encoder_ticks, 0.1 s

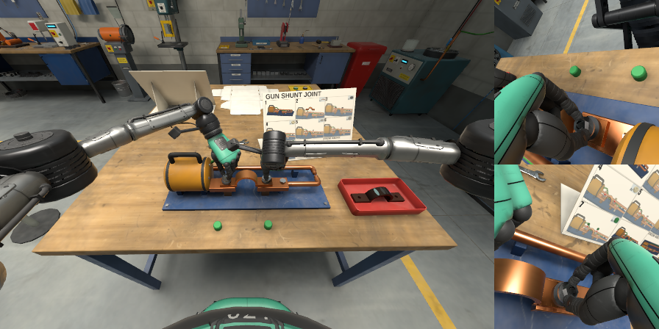R joints 89 35 -100 112 45 -83 100, 480 -68 102, 0 2 -100, 96 -28 -1, 4, tips 15 33 124, 18 59 126, 7 45 63, -10 42 56, -22 41 51. L joints 81 26 -87 66 119 -89 -98, 478 74 102, 0 0 -100, 71 70 0, 4, tips 15 -35 124, 15 -61 125, 7 -45 63, -10 -42 56, -22 -42 51. Torso joints 333. Base. Head 0 42. Camera 103 0 521, 71 0 -70, 0 -100 0
3056,2446,909,3318,2564,1098,3186,4,15,33,124,18,59,126,7,45,63,-10,42,56,-22,41,51,2974,2345,1064,2794,3396,1035,935,4,15,-35,124,15,-61,125,7,-45,63,-10,-42,56,-22,-42,51,333,0,0,2048,2049,2526

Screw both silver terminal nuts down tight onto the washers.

3041,2381,927,3266,2591,979,3319,0,18,52,118,19,41,119,7,45,63,-10,43,56,-22,42,51,2995,2277,1036,2716,3389,940,791,0,17,-49,119,18,-44,119,7,-45,63,-10,-42,56,-22,-42,51,333,0,0,2048,2049,2526
